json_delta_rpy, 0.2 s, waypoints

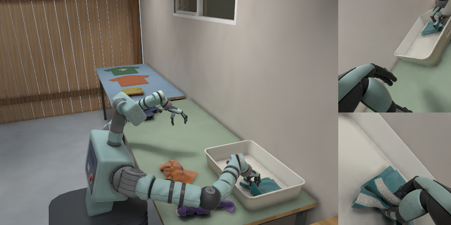R 718 -231 47, 5 0 -100, 100 -5 5, 7, tips 11 29 105, 17 48 105, 4 49 104. L 538 265 223, 13 -4 -99, -92 36 -14, 62, tips 13 -2 105, 18 -76 105, 3 -77 105. Base. Camera -80 -1157 939, 34 86 -38, 93 -37 -3

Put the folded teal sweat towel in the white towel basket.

{"right": {"position": {"x": -1.3, "y": 0.2, "z": -0.8}, "rotation": {"roll": 0.0, "pitch": 0.1, "yaw": 0.0}, "grip": 0.01, "thumb": {"thumb_x": 5.6, "thumb_y": 30.7, "thumb_z": -15.5}, "index": {"index_x": 0.2, "index_y": -21.1, "index_z": -9.9}, "middle": {"middle_x": 0.0, "middle_y": -9.4, "middle_z": -4.3}}, "left": {"position": {"x": 0.0, "y": 0.1, "z": 0.0}, "rotation": {"roll": -0.1, "pitch": 0.0, "yaw": 0.0}, "thumb": {"thumb_x": -0.4, "thumb_y": 0.8, "thumb_z": -0.3}, "index": {"index_x": -0.1, "index_y": 0.0, "index_z": 0.0}, "middle": {"middle_x": 0.1, "middle_y": 0.0, "middle_z": -0.1}}, "base": {"forward": 0.0, "left": -0.2, "turn_left": 0.0}}
